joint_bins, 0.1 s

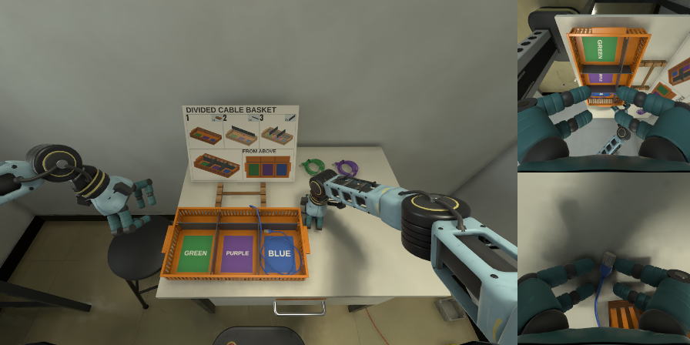R joints 57 18 -100 44 80 -53 -140, 515 -193 753, 0 0 -100, -99 14 0, 22, tips 19 -19 109, 19 20 109, -19 20 109, -19 -20 109. L joints 70 82 -87 115 -77 63 25, 394 273 1008, 0 -42 -91, 100 0 1, 27, tips 19 22 109, 19 -22 109, -19 -22 109, -19 22 109. Torso joints 821. Base. Head 0 52. Camera 129 2 1515, 62 0 -79, 0 -100 0

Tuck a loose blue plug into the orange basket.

128 128 128 128 128 128 128 32 128 130 128 128 126 128 128 126 128 128 130 128 128 128 128 128 128 128 128 62 128 128 128 128 128 128 128 128 128 128 128 128 128 128 128 128 128 128
